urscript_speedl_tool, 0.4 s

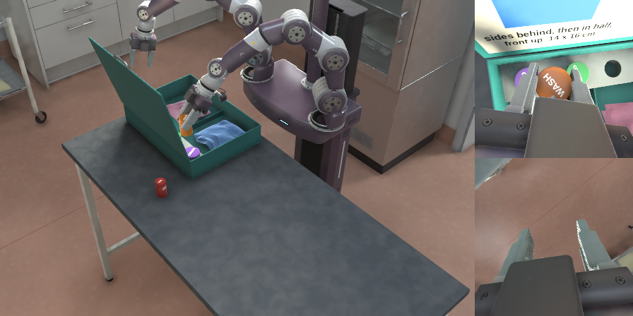R -387 1191 1910, -21 98 -5, -95 -22 -24, 60. L -182 1158 1488, -55 80 -23, -37 1 93, 41. Base. Camera 1317, 0 66 75, 100 0 0

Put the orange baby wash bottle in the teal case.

speedl(in_tool([0.000, 0.000, 0.000, 0.00, 0.00, 0.00]), a=5) # right
rq_move(91) # right
speedl(in_tool([0.050, 0.207, 0.047, -0.14, 0.00, 0.18]), a=5) # left
rq_move(169) # left
set_base([0.000, 0.000, 0.000])
